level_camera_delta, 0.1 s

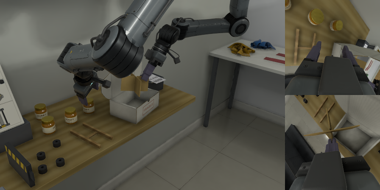R 22 456 1058, -47 83 -30, -27 18 94, 1. L -204 507 984, -1 82 58, 44 -51 73, 72. Base. Camera 660, 1 46 89, 100 -3 0

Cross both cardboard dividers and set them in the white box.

R502507509505527495499 L467520508483497522500 B500500500
